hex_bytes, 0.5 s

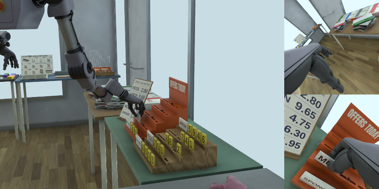R -32 453 1747, 17 98 8, 94 -19 27, 6, tips 14 35 123, 21 56 125, 5 56 125, -12 43 56, -28 40 51. L -837 201 2017, 0 100 0, -24 0 -97, 96, tips 15 12 123, 26 -105 124, 5 -106 125, -16 -106 122, -40 -102 103. Base. Camera 547, 0 19 98, 100 2 0

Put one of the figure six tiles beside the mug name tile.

7D083969A800800800CA27FF7B980980E86D7F980084E8018007EB86C8017E685C800800800800800800000800800800800800800800800800800800800800800800800800800
